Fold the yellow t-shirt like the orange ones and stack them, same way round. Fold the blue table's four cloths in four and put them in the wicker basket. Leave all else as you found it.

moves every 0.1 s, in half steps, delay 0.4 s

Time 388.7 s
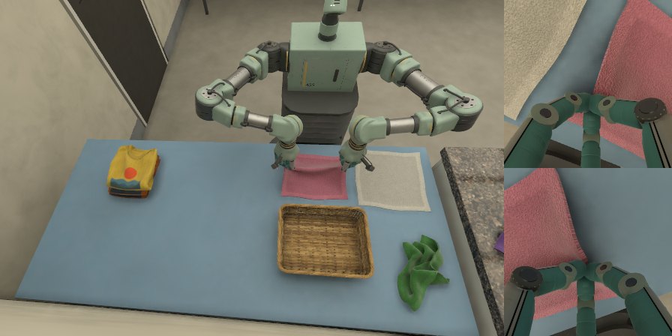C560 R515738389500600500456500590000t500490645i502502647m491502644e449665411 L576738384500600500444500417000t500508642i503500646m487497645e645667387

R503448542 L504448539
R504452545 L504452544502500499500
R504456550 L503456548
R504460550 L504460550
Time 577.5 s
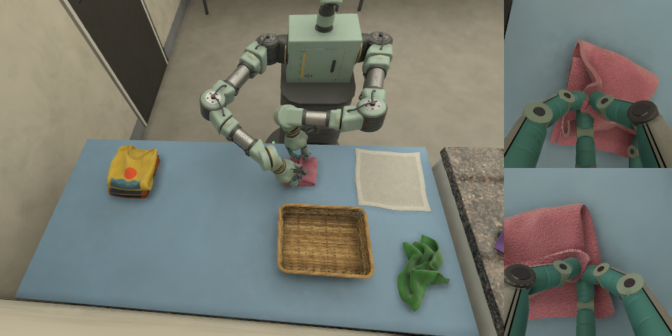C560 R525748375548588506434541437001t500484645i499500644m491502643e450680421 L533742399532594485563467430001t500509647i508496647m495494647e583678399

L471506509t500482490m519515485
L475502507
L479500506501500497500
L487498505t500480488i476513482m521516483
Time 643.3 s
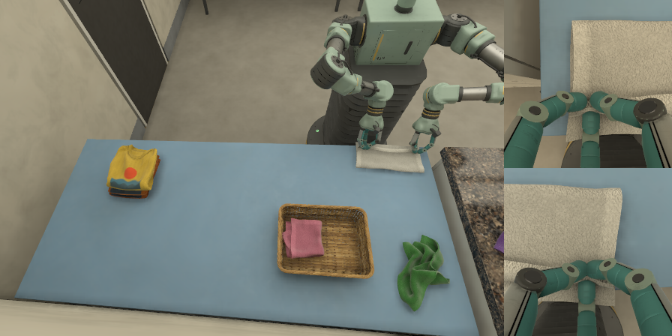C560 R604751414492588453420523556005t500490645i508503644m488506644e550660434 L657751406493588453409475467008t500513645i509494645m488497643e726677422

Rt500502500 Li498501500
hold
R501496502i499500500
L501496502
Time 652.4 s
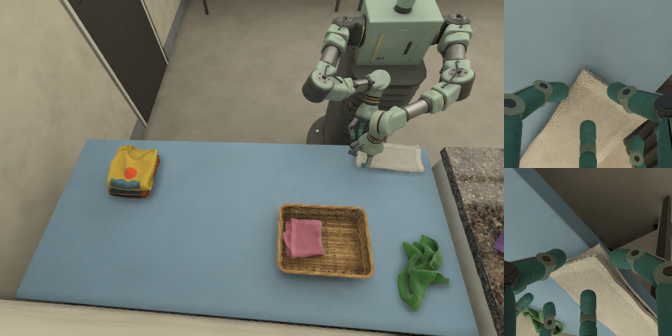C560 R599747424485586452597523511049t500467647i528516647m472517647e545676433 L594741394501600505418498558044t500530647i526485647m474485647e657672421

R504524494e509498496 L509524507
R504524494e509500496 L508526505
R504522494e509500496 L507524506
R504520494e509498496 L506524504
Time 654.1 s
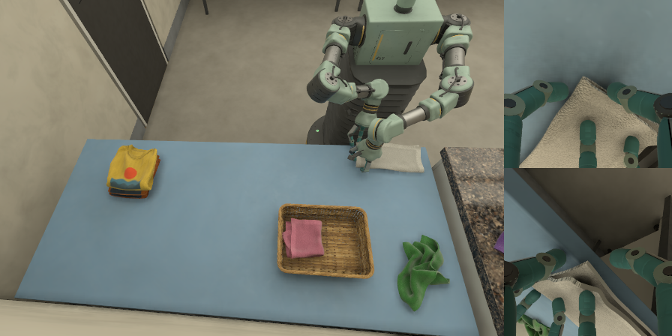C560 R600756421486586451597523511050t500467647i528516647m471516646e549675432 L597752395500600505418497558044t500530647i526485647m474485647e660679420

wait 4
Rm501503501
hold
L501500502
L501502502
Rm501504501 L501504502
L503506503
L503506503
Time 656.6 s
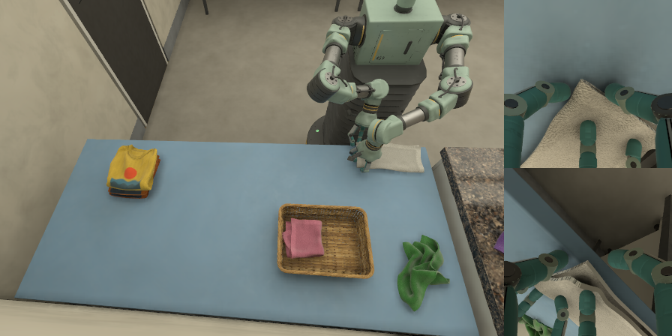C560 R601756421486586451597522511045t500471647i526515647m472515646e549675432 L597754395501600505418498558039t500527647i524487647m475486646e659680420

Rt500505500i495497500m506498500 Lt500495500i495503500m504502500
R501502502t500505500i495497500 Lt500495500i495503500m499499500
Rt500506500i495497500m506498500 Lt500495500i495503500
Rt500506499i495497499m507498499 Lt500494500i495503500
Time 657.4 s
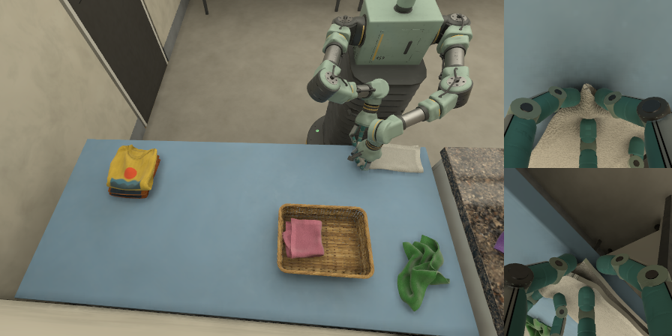C560 R600755421485586451597523511028t500479648i515509647m475512647e549675432 L597754395501600505418498558023t500516647i514491647m478487646e659680420

Rt500508499i495497500 Lt500488494i484511490m512506496
Ri495497500 Lt500476485i470519476m526515486
Rt500509499i495497500 Lt500468476i461524461m537521473
R503508503t500510498i494497499m502501500 Lm531517477
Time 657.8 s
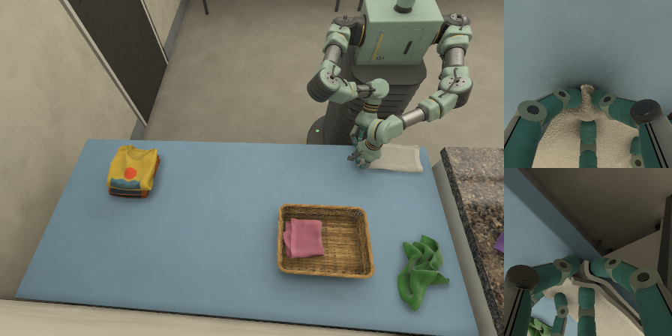C560 R600755421485586451597523511020t500483648i510506647m478511647e549675432 L597754395501600505418497558019t500512648i511492649m477487646e659680420

Rt500510498i498499499 Lm527516479
Rt500512497 Lt500472479i464525463
Rt500512497
Rt500513497
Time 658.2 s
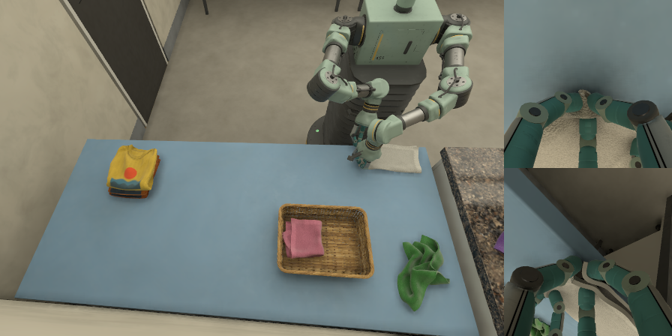C560 R600755421485586451597523510016t500484649i505503648m477512647e549675432 L597754395501600505418497558006t500507645i507492647m487492642e659680420

Rt500513497
Rt500518491i486491491m515493494
Rt500531481i472482477m529484483
Rt500533477i468480471m531482479
Rt500528483i472483478m520489488
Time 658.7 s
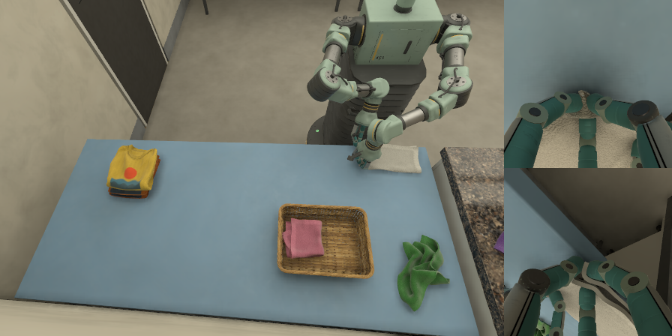C560 R600754421484586451597524510014t500487650i505504648m477512647e549674432 L597754395500600505418497558005t500506645i507492647m487492642e660680420

Rt500523486i477486483m514494492
Rt500519490i482489488m509497496
R504510500t500515493i488492493m504500499
Rt500513494i490494495m501501500
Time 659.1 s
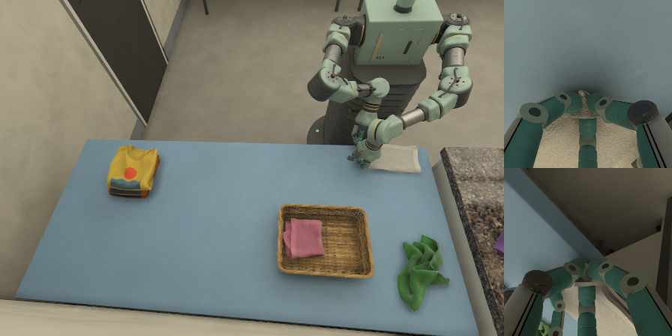C560 R600754421484586451597524511004t500490649i504503647m487506644e550674432 L597754395500600505418497558005t500506645i507492647m487492642e660680420

hold
hold
R503508501
hold
hold
hold
R503506501
hold
L504504499
R504504500
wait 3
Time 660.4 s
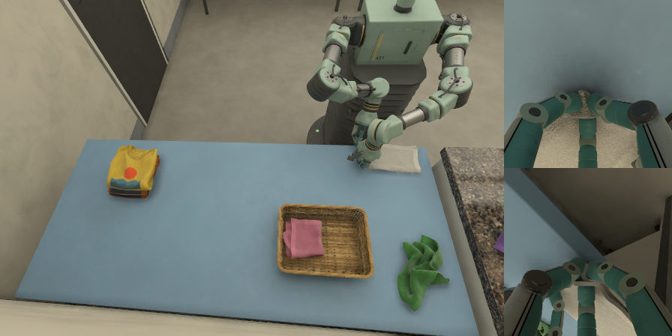C560 R600754422485586451597523511006t500490650i504503648m484507644e549674432 L597754395500600505418497558005t500506645i507492647m487492642e660680420

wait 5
R503502501 L503502501
R503500501
R503498501 L503500501
hold
R503496501
R503494501 L503500503
L503498503
R503492503
hold
Rt500513493i490492493m504499498
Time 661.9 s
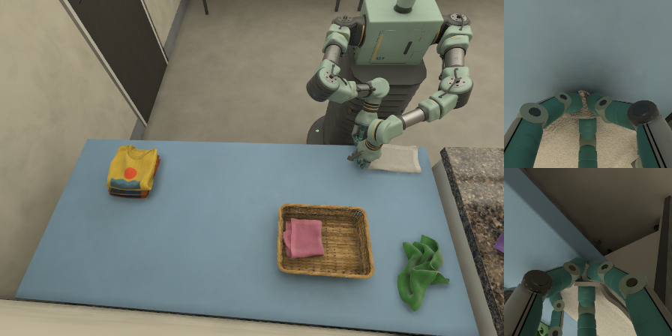C560 R600754422485586452597523511005t500490650i504504648m484507644e549674432 L597754395500600505418497558005t500506645i507492647m487492642e660680420

Rt500514493i489491492m506498498
Rt500515492i488490491m507497497
Rt500515492i486489491m508497497
Rt500516491i485489490m509496496
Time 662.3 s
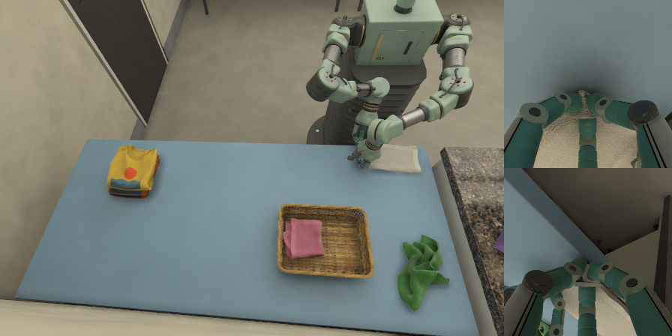C560 R600754421486586451597522511006t500491649i503504648m484508645e548674432 L597754395500600505418497558005t500506645i507492647m487492642e660680420

Rt500517491i484488489
Rt500518490i483488488m511495495
Rt500519490i483487487m512494495
Rt500519489i482486486m513494494
R498498501t500520489i481485485m514493493 L499498503
R492494501501498497500t500520488i480485484m514492492 L493496503503502501500
R483492500504496494500m515492492 L484492504503502503500
R477490502505494492500t500522487i479484482m517492491 L478490504504504505500
R470486500508492493500t500519488i481485484m515493492 L474486504504504505500
R467484502508492493500t500518489 L469484503504504505500
R462482501509492495500e424486543 L463480503
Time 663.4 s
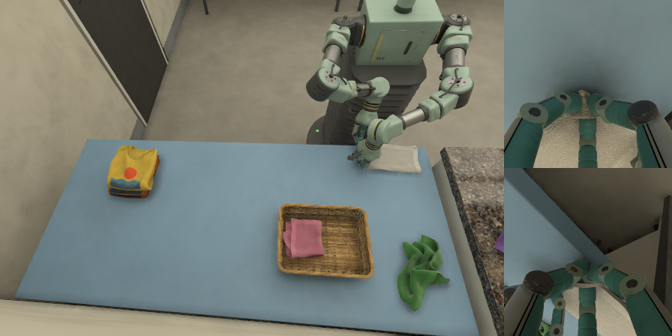C560 R600753421486586452597522511004t500492649i502505647m485507644e548674432 L597754395500600505419497558005t500506645i507492647m487492642e660679420

R458480501511492496500e428486548 L458478503502502499500
R456476502511492496500e430480552 L456476504
R458474503514492497500 L459472505500500496500
R464466501515492499500 L467466504
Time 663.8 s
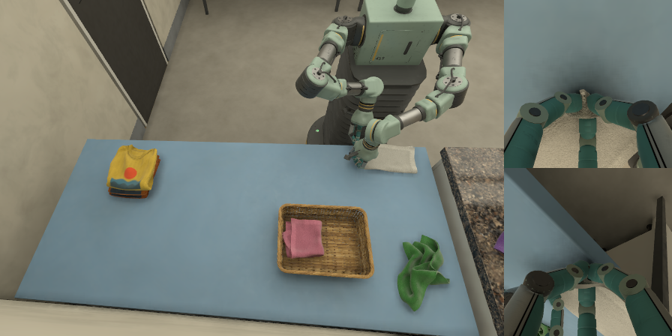C560 R596752421491589454597518516003t500494647i502505648m485507644e538673437 L592752396498600508420494560005t500506645i507492647m487493642e656680421

R477458500515492501500 L478458504
R487448499517494504500 L488450502499500503500
R493442498517494506500 L494442502500500504500
R501440497516494509500 L501440504500500506500
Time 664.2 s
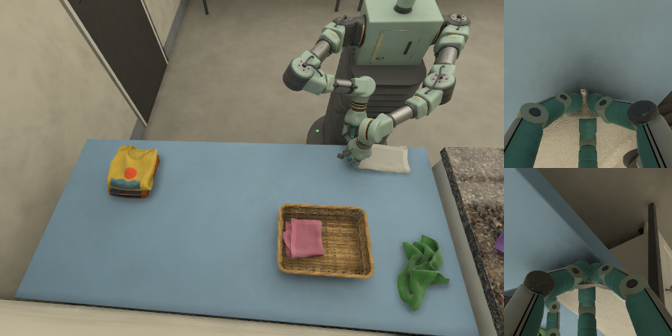C560 R589749422495591460597514521003t500495647i502505648m485507644e527670445 L585749396499600509420494560005t500506645i507492647m487493642e647679426

R506444500514494510500 L508444504501500508500
R519448499512496510500 L520450503502500510500
R532454499513496512500e551452477 L534454500500500513500
R545460496511498513500 L549460499500500513500
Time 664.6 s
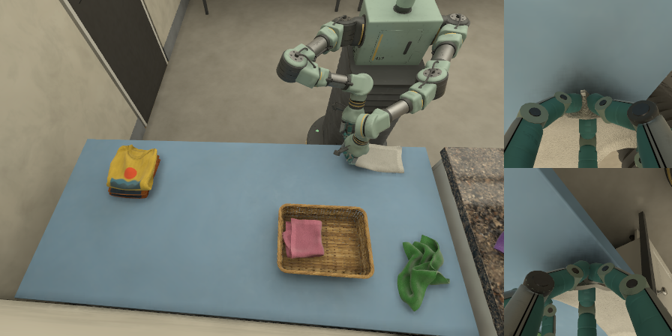C560 R585742421496594468596513526002t500495647i502505648m485507644e523664450 L582742396499600509420494560005t500506645i507492647m487493642e642676428

R555466494511498513500 L557464498500500513500
R558474495509498512500 L559474499502498512500
R554482495506498511500 L555482499502498512500
R550488496504500511500 L549490501502500510500
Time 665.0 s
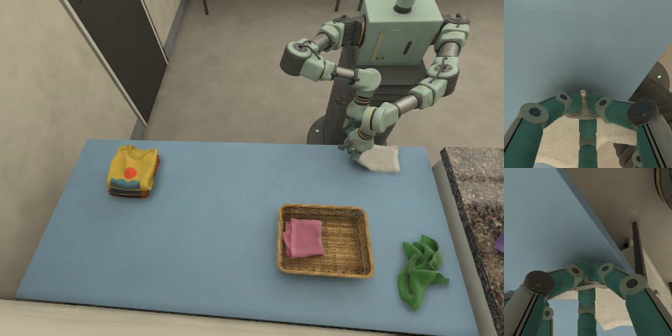C560 R587734421491596475594516529002t500495647i502505648m485507644e526657449 L583734396494599509421490560005t500506645i507492647m487493642e648671425

R546494498502500512500 L545494500502500510500
R544496498502500510500 L542496499502500510500
R540496500501500508500 L542496499502500510500
R537496501501500508500 L539496500501500508500
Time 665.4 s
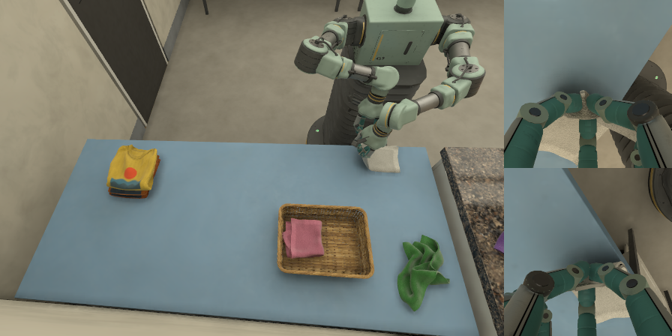C560 R595730420485597480593521531002t500495647i502505648m485507644e538651443 L592730395487599510421484560005t500506645i507492647m488493642e663667420

R532498501501502508500 L534496500501500508500
R526498501 L524498502
L515498501
hold
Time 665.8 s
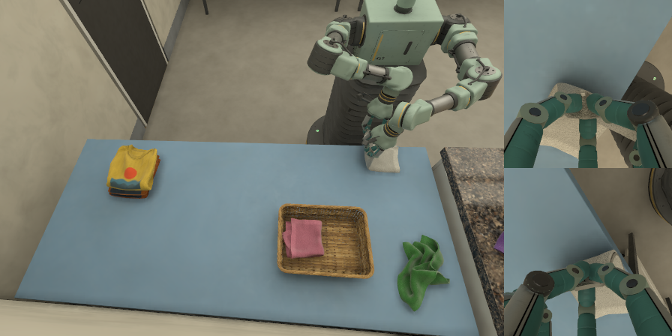C560 R602729419480596481591526532002t500495647i502505648m485507644e548650438 L598729394482598510422479559005t500506645i507492647m488493642e673668417

hold
hold
hold
R511502500500500504500 L513502500500500504500
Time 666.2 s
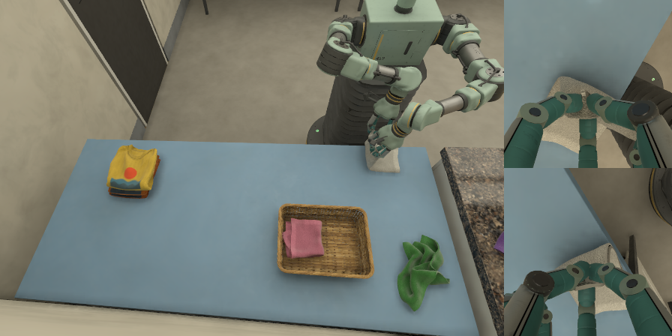C560 R606729419476595482591529531002t500495647i502505648m485507644e555649436 L603729394479597511423476559005t500506645i507492647m488493642e680668416

R522506496501500508500 L523506498501498508500
R536514493500500513500 L538514494500498513500
R547518489502502516500 L547518493501498515500
R554526490503502518500 L555524492500500517500
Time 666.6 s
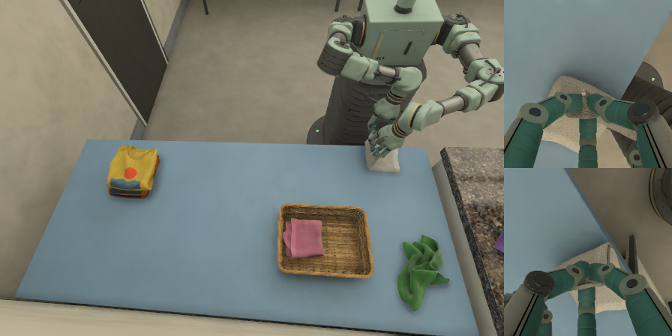C560 R606729419476595482591529531002t500495647i502505648m485507644e555649436 L603729394479597511423476559005t500506645i507492647m488493642e680669416

R556530490503502518500 L557530493501500519500
R557536492504502516500 L557534492500500517500
R555540492504502516500 L555540492502498516500
R553542493503502514500 L553542493501498515500
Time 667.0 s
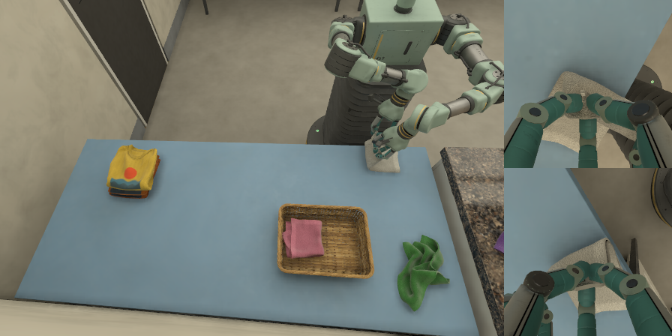C560 R610731418471594482589533531002t500495647i502505648m485507644e562650433 L607731393473596511424472559005t500506645i507492647m488493642e687671415

R551544494503500514500 L551544494501498515500
R547542495502500512500 L547542493500500513500
R543538495504500509500 L540540493502500510500
R535534497502502506500 L533534496
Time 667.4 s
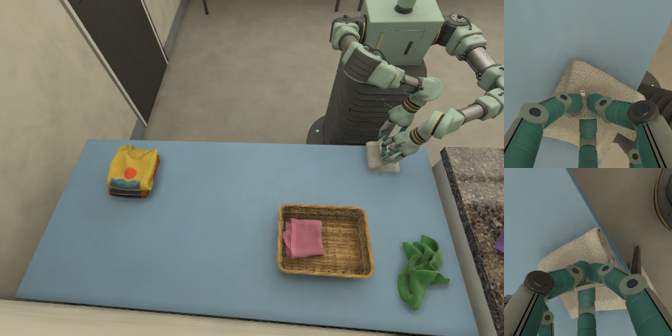C560 R619737416462591485586541531002t500495647i502505648m485507644e578653430 L615737391464593511427465558005t500506645i507492647m488493642e700678415

R526526496501502504500 L525528499500500504500
R517518500 L517516500
R509508501501500502500 L507508502499500503500
hold
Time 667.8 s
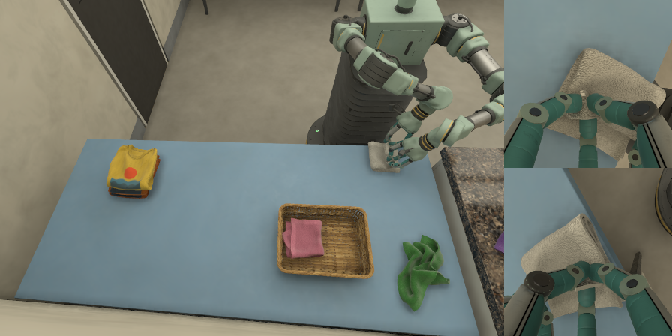C560 R626744415455588487583546531002t500495647i502505648m485507644e591659428 L623744390458590512429459558005t500506645i507492647m488493642e710685417

R499498503
hold
hold
hold
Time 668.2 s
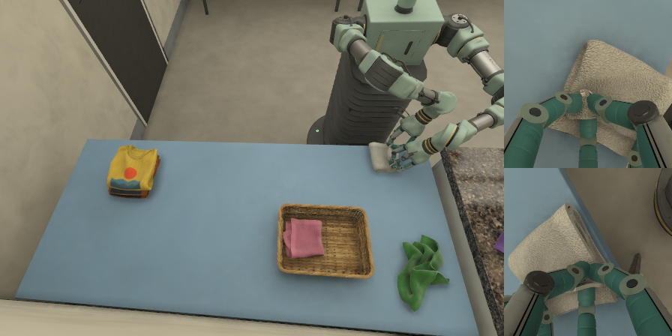C560 R630747414453588488582548531002t500495647i502505648m485507644e596662428 L626747389456589512430457558005t500506645i507492647m488493642e713688418

hold
R496498501
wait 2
Rt500514491i483486486m512495494 L498498501t500476482i468523468m523513483
R497498503t500499497i498495494m504500499 Lt500493493i485512486m510506494
R497498503501500497500t500484499i516505498m494506502 L498498501501500497500t500514500i509499498m494496503
Rt500482499i522509499m490508503 L496498501t500521502i518493500m488492505
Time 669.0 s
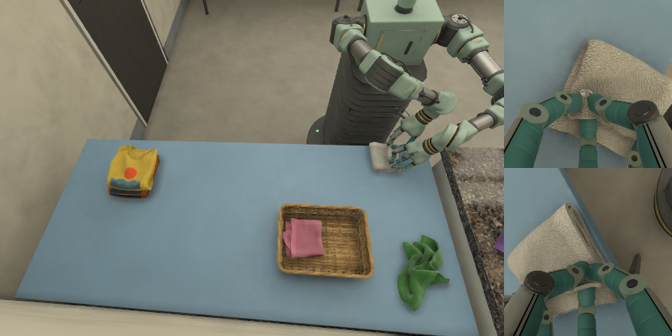C560 R630748414453588488582548531002t500495647i502505648m485507644e596662428 L627748389455589512430457558005t500506645i507492647m488493642e713689418

R497498503t500478500i523511500m489509503 Lt500522503i520491501m486490506
Rt500487501i514507501m493505502 L496496500499502498500t500514502m488492504
R497498503499500498500t500494501i505503501m497502501 L497496499499502498500t500504500i506497501m496497501
R499496503500500496500 L497496499500502496500t500499500i500499501
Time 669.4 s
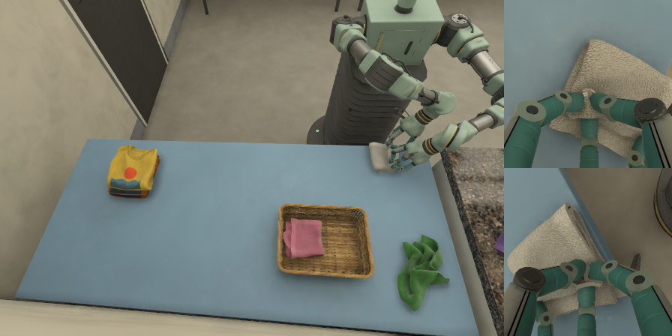C560 R630748414454588489582548531013t500486646i509506646m483509644e596662428 L627748389456589512430457557011t500513644i510494644m485493642e713688418

R500496504499500492500t500501500m500499500 L500496500499500492500i499500500m503502499
R502496506500500487500 L500496500500500487500t500494498i493503498m508505497
R505496507498500484500 L504496499498500484500t500499500i499500500m501501500
R507496506499500481500 L507498497497500482500
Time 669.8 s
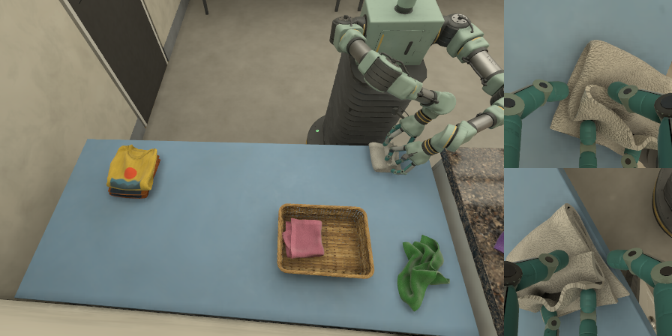C560 R630748414454588489583547531044t500470647i526515647m475515647e595662428 L626748389457589513430458558045t500530647i527485647m474485647e712688417

R513496506498498477500 L514496497498500477500
R518494504499498475500 L519494495496502474500
R523492504498498473500 L521490494498502471500t500501500i501500500
R521486505498498473500 L519486495498502473500
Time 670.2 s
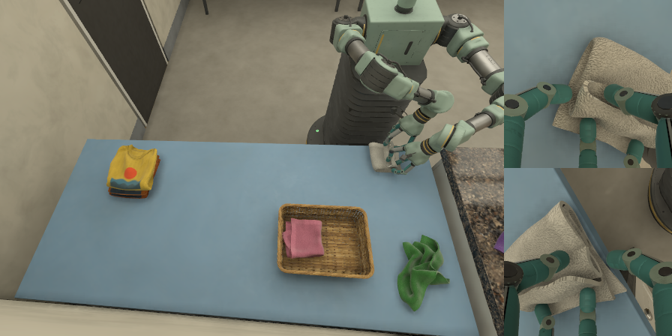C560 R630748414460591488586541531043t500471647i525515647m474514647e592663428 L627748388463592513428463558037t500527646i523486646m478487646e709686417

R515476507497498475500 L514474497497502475500
R510462509498498477500 L509462496498500477500
R504450509499498479500 L503450497497500480500
R499446509499498481500 L499446496497500482500
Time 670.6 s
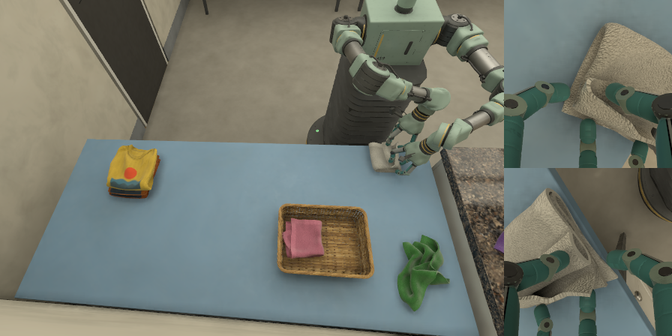C560 R634747415473595487590530532043t500471647i525515647m474514647e586664427 L630747387476596511424474559041t500529647i525485647m476486647e705681416

R489448511498498484500 L490446495498500484500
R480450510498498484500 L481450494498502484500
R468454512499500485500 L473452495499502485500
R462456512500500487500 L468458495500502487500
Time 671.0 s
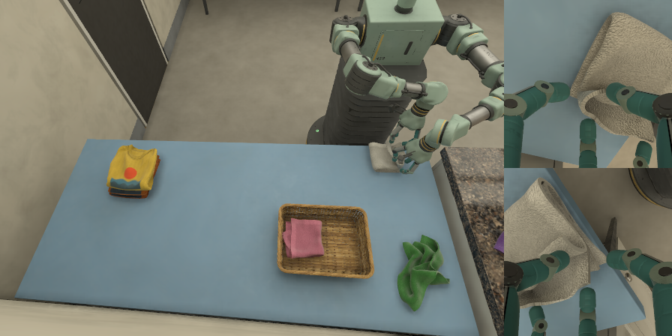C560 R636742416485598486593519533043t500471647i525515647m474514647e579663427 L632742386488599510421484559041t500529647i525486647m476486647e700674415

R460462513498500490500 L466462496500500489500
R466468511499500492500 L469468497499500492500
R476478509 L478476500
L490486502
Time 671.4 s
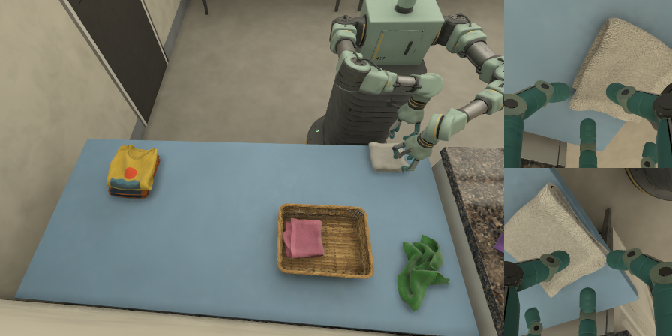C560 R633734417494599485594511533042t500471647i525515647m474514647e570660429 L630734385496599509421491560041t500529647i525486647m476486647e693666416

hold
hold
hold
hold
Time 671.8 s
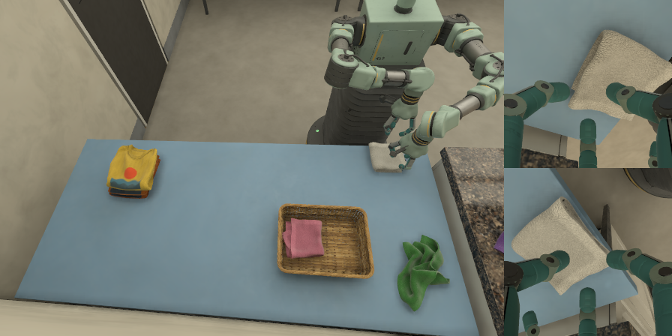C560 R628730418499599484594506533042t500471647i525515647m474514647e561658431 L625730384501600509420495560041t500529647i525486647m476486647e684663417

hold
hold
R503498501
L499498503
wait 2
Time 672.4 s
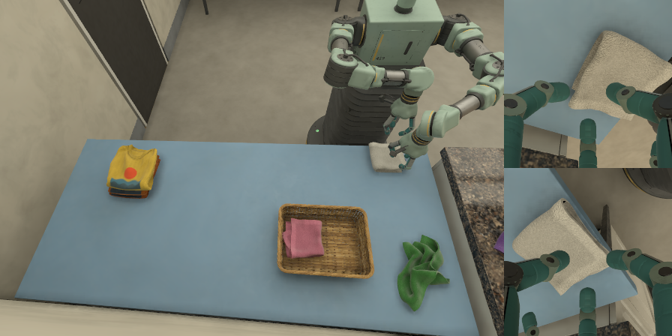C560 R628729419499599485594507533042t500471647i525515647m474514647e560658431 L625729384501600509420495560041t500529647i525486647m476486647e683662417

hold
L501498504
hold
R497498503500498500500t500497500i502501500m498502500 L508492504499498498500
R493498503500494500500 L518484502497494499500
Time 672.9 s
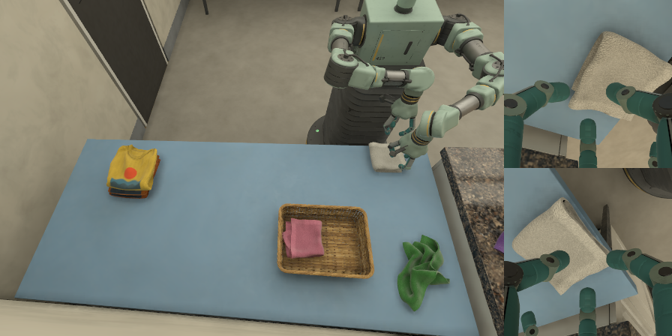C560 R628729418498599485594507533042t500471647i525515647m474514647e560658431 L625729384501600509420495560041t500529647i525486647m476486647e683662417

R486498503502490499500 L530472501496490500500
R481498501502486499500 L544462503494486500500
R476498498504482499500 L555454505492482501500
R473500495504480499500 L564452510491480499500
R466502489503476497500 L570452516491476499500
R462504484505470496500 L577454522491474499500
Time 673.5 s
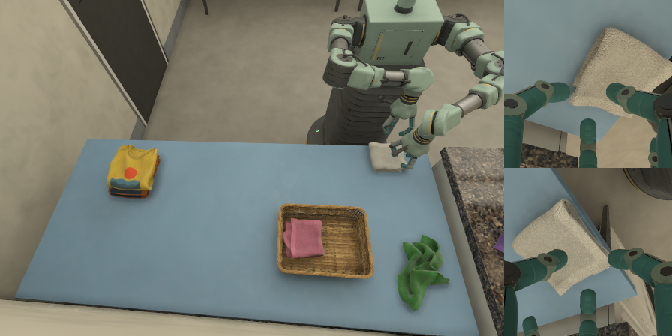C560 R627730419499599485593506535047t500468647i527516647m473516647e559658431 L627728384501600508419496559041t500529647i525486647m476486647e685661417

R455508472506464493500 L583454529491468499500
R450514459506458493500 L593456538496464500500
R449524449508456493500 L599460546497458499500e603486530
R449530444508454493500 L600464556500456500500e604492533
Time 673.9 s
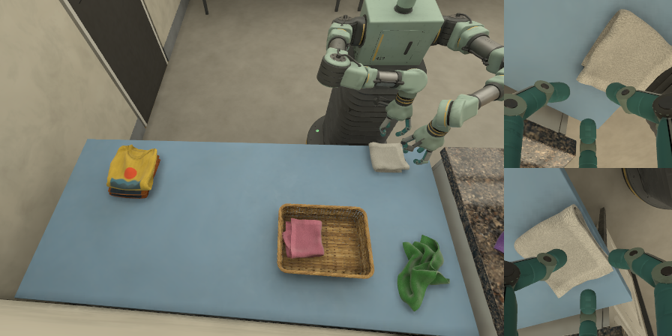C560 R623730418501599487589505545048t500468647i527516647m472516647e554659433 L636721384500600503413499550041t500529647i525486647m476486647e696656419

R458534450508458493500 L592472564500456500500e599496536
R467534459506464493500 L581480568502458499500
R477534472502472495500 L566488569502462499500
R482534481500480496500 L555494567502464499500
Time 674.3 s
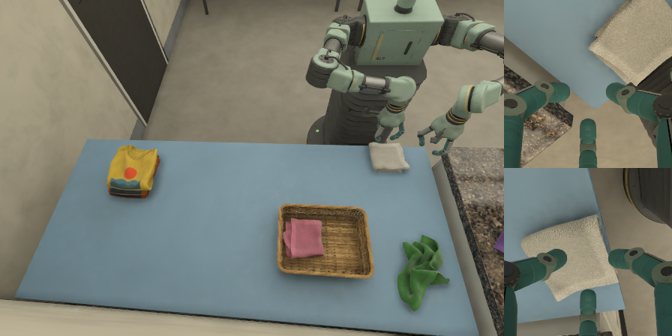C560 R616732412507599491578500563048t500468647i527516647m472516647e545662436 L650714389500600500406500533041t500529647i525486647m476486647e712651423

R489530487501488497500 L542496561500468500500
R493528494501492497500 L531496555500474500500
R497520497499494498500 L520496542500480500500
L512498526
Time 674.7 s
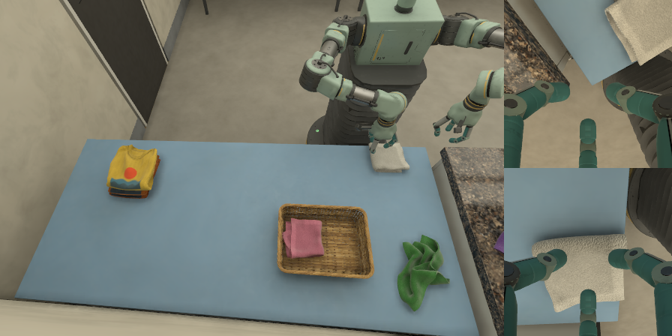C560 R610738405512599498563494578048t500468647i527516647m472516647e540667437 L664711399500600500400500510041t500529647i525486647m476486647e728650429

hold
R499500503500500500500
L499498503
hold
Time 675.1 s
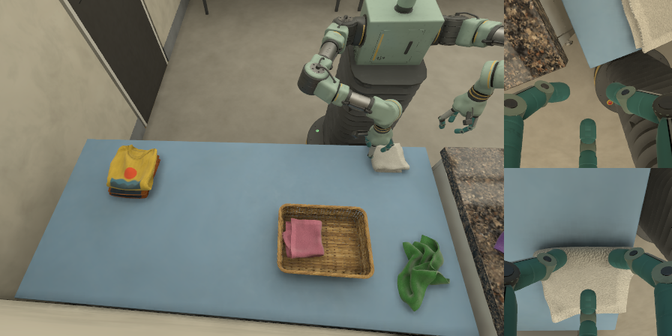C560 R609743403514599499558493581048t500468647i527516647m472516647e540670437 L670711407500600500400500494041t500529647i525486647m476486647e736651433

R501496502
hold
R501500502
R501506502
R499516503
R499522503
R499528503
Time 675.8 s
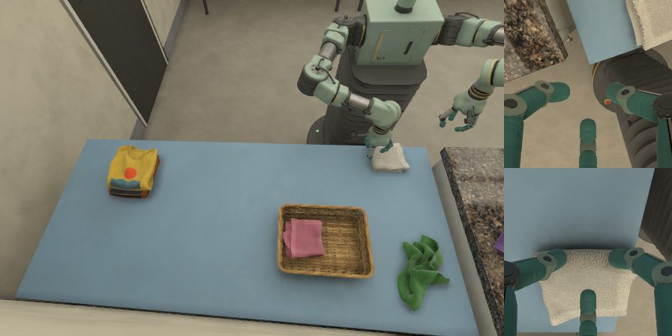C560 R608744403514599499557493582048t500468647i527516647m472516647e539671437 L670711409500600500400500492041t500529647i525486647m476486647e736651433

R498530501
R501528502
R500524500
R501516502
